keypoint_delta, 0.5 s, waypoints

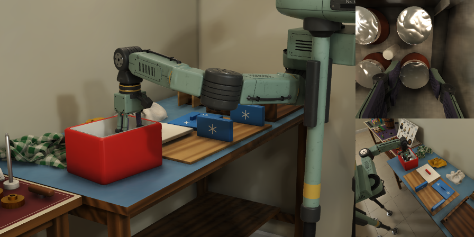R -146 508 1694, -1 100 0, 69 0 72, 46. Base. Camera 596, 0 25 97, 100 2 0

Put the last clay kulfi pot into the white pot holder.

R500502500489501489510501511 B500500500
